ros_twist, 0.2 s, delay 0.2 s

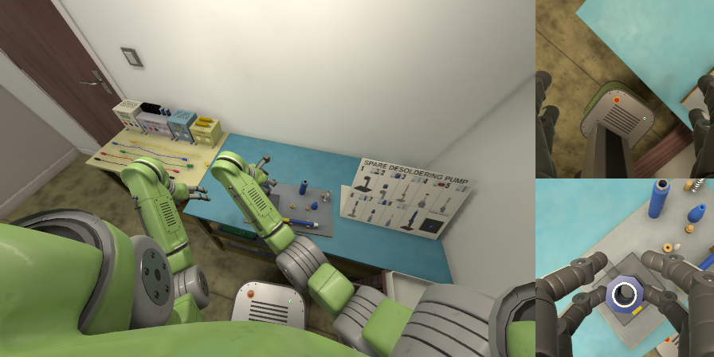R 506 78 213, 46 -35 -82, -65 -76 -4, 29, tips 18 -23 147, 18 23 147, -18 23 147, -18 -24 146. L 370 362 187, 18 -2 -98, 60 -79 13, 126, tips 18 74 147, 18 -74 147, -18 -74 147, -18 74 147. Base. Camera 104 14 803, 57 9 -82, 15 -99 0

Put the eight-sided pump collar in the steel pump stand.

right_twist: {linear: {x: 0.000, y: 0.000, z: 0.000}, angular: {x: 0.00, y: 0.00, z: 0.00}}
right_gripper: {position: 0.029}
right_thumb: {thumb_x: 0.000, thumb_y: 0.000, thumb_z: 0.000}
right_index: {index_x: 0.000, index_y: 0.000, index_z: 0.000}
right_middle: {middle_x: 0.000, middle_y: 0.000, middle_z: 0.000}
right_ring: {ring_x: 0.000, ring_y: 0.009, ring_z: 0.000}
left_twist: {linear: {x: 0.000, y: 0.000, z: 0.000}, angular: {x: 0.00, y: 0.00, z: 0.00}}
left_gripper: {position: 0.126}
left_thumb: {thumb_x: 0.000, thumb_y: 0.000, thumb_z: 0.000}
left_index: {index_x: 0.000, index_y: 0.000, index_z: 0.000}
left_middle: {middle_x: 0.000, middle_y: 0.000, middle_z: 0.000}
left_ring: {ring_x: 0.000, ring_y: 0.000, ring_z: 0.000}
cmd_vel: {linear: {x: 0.000, y: 0.000}, angular: {z: 0.00}}
